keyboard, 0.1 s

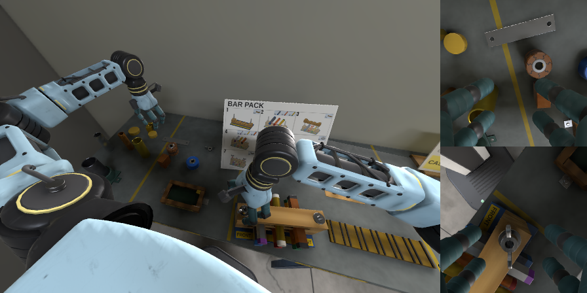R 65 414 140, -13 99 -6, -44 0 90, 59, tips 18 -38 131, 19 37 131, -19 37 131, -19 -37 131. L -277 400 473, 0 100 0, 88 0 -48, 38, tips 19 27 131, 19 -26 131, -19 -27 131, -19 27 132. Base. Head 29 50. Camera 580, 0 76 65, 100 0 0

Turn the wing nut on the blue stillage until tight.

R> a3 r1 w1 k2 j3
